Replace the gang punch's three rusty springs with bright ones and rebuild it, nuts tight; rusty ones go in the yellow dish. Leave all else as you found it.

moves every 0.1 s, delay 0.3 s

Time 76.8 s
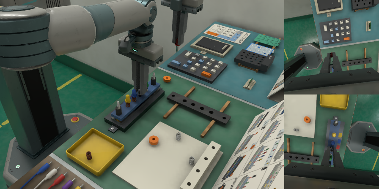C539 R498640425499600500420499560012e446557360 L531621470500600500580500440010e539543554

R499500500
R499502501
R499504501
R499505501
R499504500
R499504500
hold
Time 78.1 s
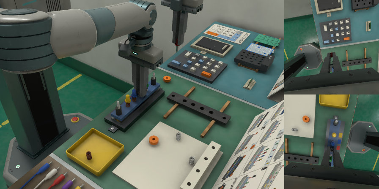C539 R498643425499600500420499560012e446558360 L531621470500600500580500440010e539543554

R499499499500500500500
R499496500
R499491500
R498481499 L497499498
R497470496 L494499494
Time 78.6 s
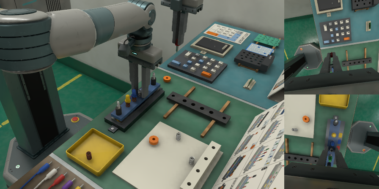C539 R498642425500600500420500560028e446558360 L531621470500600500580500440010e539543554

R491467488 L487499485
R483471478 L480499474e503492470
R474480466 L472499463e503489457
R466489455 L466499454e502488447
R462495449 L462499450e500489441
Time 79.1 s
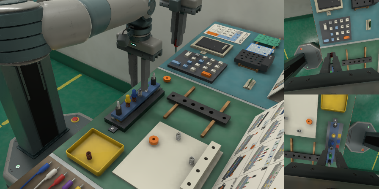C539 R496633423500600500420500560028e442553358 L529621466500600500580500440010e539542550

R460498446 L461499448e497491438
R460499446 L460499447e495492438
R459500446 L460499447e492494436
R459500446 L460499448e489494437
R459500445 L462500450
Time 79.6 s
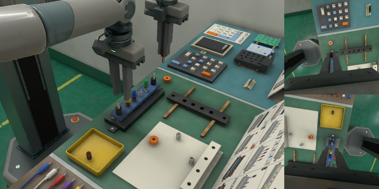C539 R480630401500600501420500560028e422552343 L513621445500600501580501440010e538537527

R461499447e439507477 L466504456
R463499451e443507482 L474513465
R469499460e453506487 L482519478
R477499471 L491520489
R486499483 L496515496
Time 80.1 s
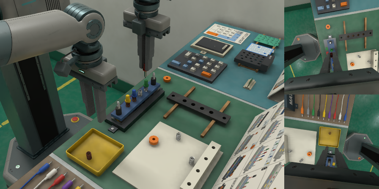C539 R466630382500600501420500560028e397555333 L500622428500600501580501440010e533535504

R493499492 L499509500
hold
hold
hold
hold
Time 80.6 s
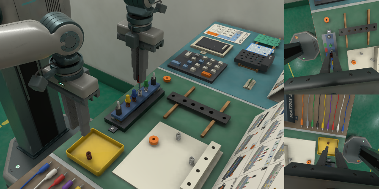C539 R459630374500600501420500560028e387557330 L498628425500600500580500440010e533539499

hold
hold
R501498502 L500499502
R501498503 L501499503
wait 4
R500499501 L499505501
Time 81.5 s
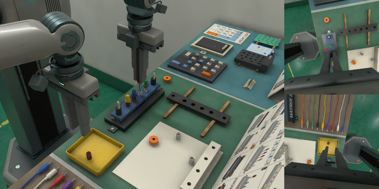C539 R460630374500600500420500560028e387557331 L498628425500600500580500440010e533539500

L499511501
L500519502
L500522502
L500521502
L500516501
L500509501
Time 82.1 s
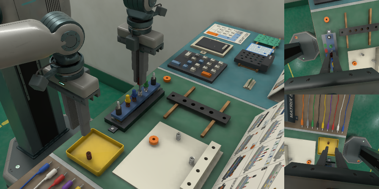C539 R460630374500600500420500560028e387557331 L498632425500600501580500440010e534541499

hold
hold
hold
L499500501500499500518
hold
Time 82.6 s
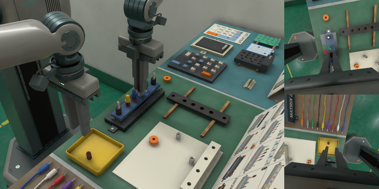C539 R460630374500600500420500560028e387557331 L498637425500600500580500440010e534544498

hold
L500499501
L500499501
L498499498
L495499495
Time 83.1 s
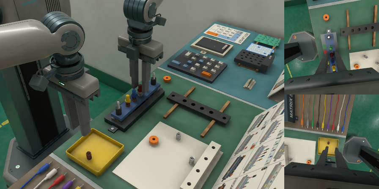C539 R460630374500600500420500560028e387557331 L498638425500600501580501440028e534544498

L490499489
L487499485
L487499485e492499481
L490499488
hold
R500499502
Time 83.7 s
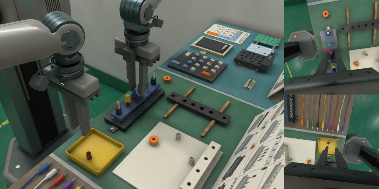C539 R460630374500600500420500560028e387557331 L494638420500600501580501440028e532544492

L499499500
L499499501499501500472
hold
hold
L500499501500500500500
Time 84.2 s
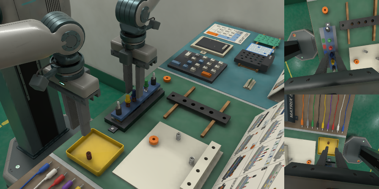C539 R460630374500600500420500560028e387557331 L493638419500600500580500440011e531544490

L500498501
L500494501
L500487501
L500475501
R500499502 L500465502
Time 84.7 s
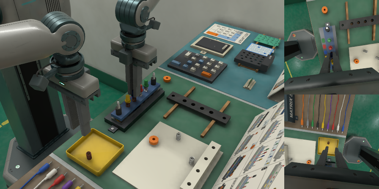C539 R460630374500600500420500560028e387557331 L493637419500600500580500440010e531544490

R503499506 L503460507
R507499513 L507461513
R516499524 L517471525
R525499536 L525482536e511493541
R533499547 L533492546e514498550
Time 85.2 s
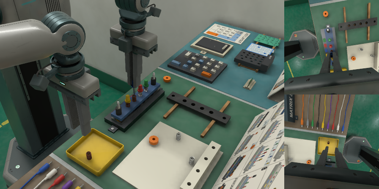C539 R461630375500600501420500560028e389557331 L494625420500600500580500440010e530537494

R537499554e563490523 L537497552
R539499557e564489527 L538499555
R539499558 L538499556
R539499558 L538499556
R539499557 L538499555
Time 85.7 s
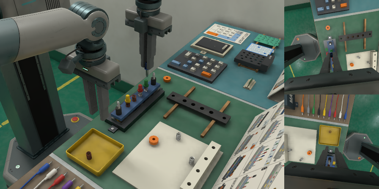C539 R475630394499600500420499560028e410553337 L508621439500600500580500440010e536536515

R537501553 L535499552
R532505548 L532499546e501509551
R523513535 L524499536
R514519522 L516499525
R506519510 L508499514
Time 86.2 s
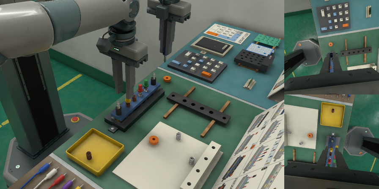C539 R489631413499600500420499560028e433552351 L522621458499600500580500440010e539540540

R502515503
R500508501
hold
hold
hold
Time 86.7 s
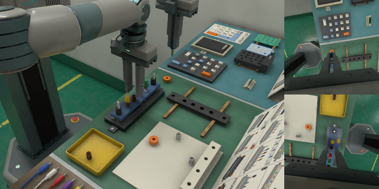C539 R493637419499600500420499560028e440556355 L527621464500600500580500440010e539541547

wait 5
R497499498 L498499498
hold
hold
hold
hold
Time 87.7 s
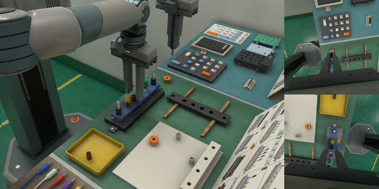C539 R493638419500600500420500560028e439556354 L527621464500600500580500440010e539541547

R499505500
R499510500
R499513500
R499513500e503506501
hold
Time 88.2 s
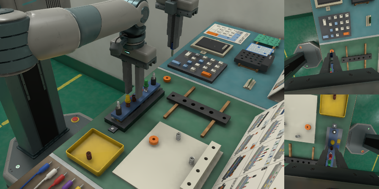C539 R493639419500600500420500560028e440557354 L527621464500600500580500440010e539541547

hold
hold
R499500500500500500472
hold
hold
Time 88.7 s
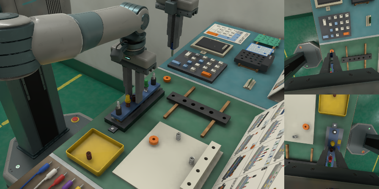C539 R493642419500600500420500560028e440558354 L527621464500600500580500440010e539541547

hold
R499498500
R499494500
R499487500
R499475500
R498464499
R494463494
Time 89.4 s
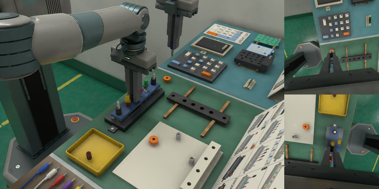C539 R493642419499600500420499560013e440557355 L527621464500600500580500440010e539541547

R489468487
R480479474
R471489461
R464498450e450503465
R460505444e444507464
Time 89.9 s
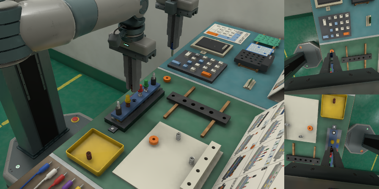C539 R491630417500600500420500560013e435551352 L527621464500600500580500440010e539541547

R462514442
R466523443
R470531444
R473534447
R477531454
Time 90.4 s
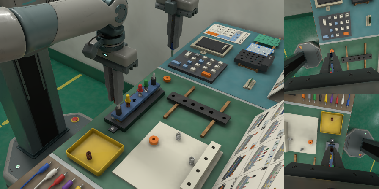C539 R478631397500600501420500560013e413554338 L526621463500600500580500440010e539541547

R482525463e468517487
R488518476e481510493
R493512486
hold
hold
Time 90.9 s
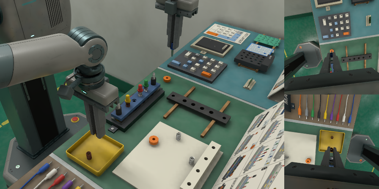C539 R467644377500600501420499560013e397563331 L526621463500600500580500440010e539541547

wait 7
R500499501
R500499502
hold
hold
hold
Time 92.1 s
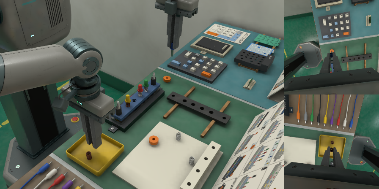C539 R467645375500600500420499560013e396563331 L526621463500600500580500440010e539541547

hold
R499503500
R498507499
R498513499
R499516500
R499515500
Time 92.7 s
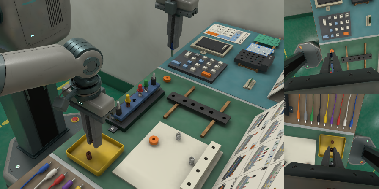C539 R467647375499600500420499560013e396564331 L526621463500600500580500440010e539541547

R500511501500500499516
R499506501
hold
R499501500500500500500
R499499500
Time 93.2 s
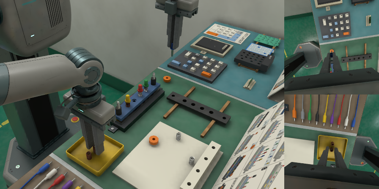C539 R467652375500600500420500560029e396567331 L526621463500600500580500440010e539541547

R499493500
R500485501
R504477502
R511473503
R526478506
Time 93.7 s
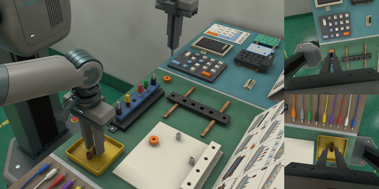C539 R467650375500600501420500560029e396567331 L526621463500600500580500440010e539541547

R541486510e540490514
R555494513
R565497515
R569498516
R571499516
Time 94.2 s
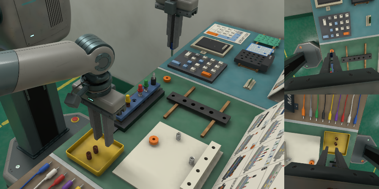C539 R478643377500600501420499560029e406562334 L526621463500600500580500440010e539541547

R570499517
R570499516
R566499515
R560500514
R546502511
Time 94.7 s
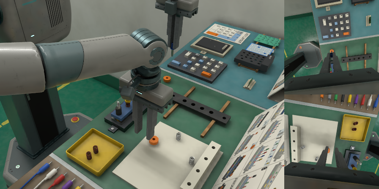C539 R506643383499600501420498560029e431564346 L527621463500600500580500440010e539541547

R531505507
R517507503
R507508501
R502506500
hold
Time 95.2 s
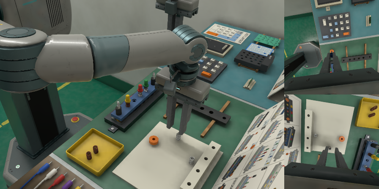C539 R525645387499600501420499560029e445566357 L527621464500600500580500440010e539541547

hold
hold
R499499500
hold
hold
R499505500
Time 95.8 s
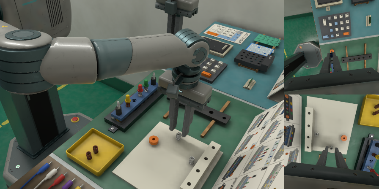C539 R525646387500600500420500560029e446567358 L527621464500600500580500440010e539541547

R500511501
R499515501e504507503
R499515501
R499510500
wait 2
R499499500500500500471
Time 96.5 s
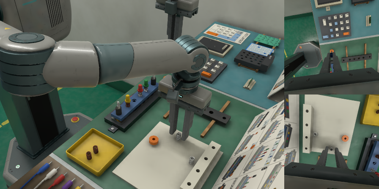C539 R525651387500600500420499560029e446569358 L527621464500600500580500440010e539541547

R499499500
hold
hold
R498498500
R498493500
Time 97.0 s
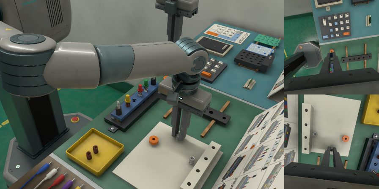C539 R526652387500600500420499560013e447570358 L527621464500600500580500440010e539541547

R498485500
R497476501
R494469505
R484468514
R473470525
R462472534
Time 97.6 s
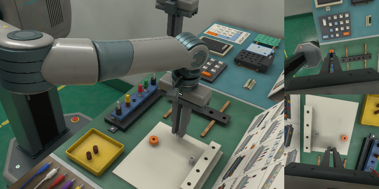C539 R525644388500600500420500560013e446566358 L527621464500600500580500440010e539541547

R455472540
R451472544
R450472546e489475497
R450477546
R452485544
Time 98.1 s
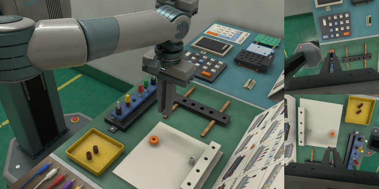C539 R510633402501600500420501560013e440558355 L527621464500600500580500440010e539541547

R460500537
R470514527
R482526516
R490531508
R495527503
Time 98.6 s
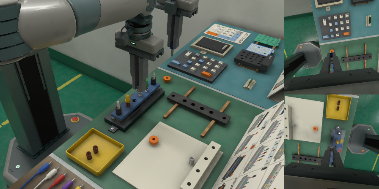C539 R494631417500600500420500560013e438552355 L527621464500600500580500440010e539541547

R498518501
R499509501
hold
hold
hold
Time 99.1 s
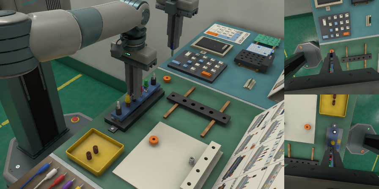C539 R493640419499600500420499560013e440557354 L527621464500600500580500440010e539541547

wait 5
R498499499
hold
hold
hold
hold
R499501500
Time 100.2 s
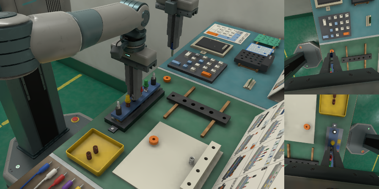C539 R493640419499600500420499560013e440558354 L527621464500600500580500440010e539541547

R500502501
R500504501
R500504501
R499505501
R499504500
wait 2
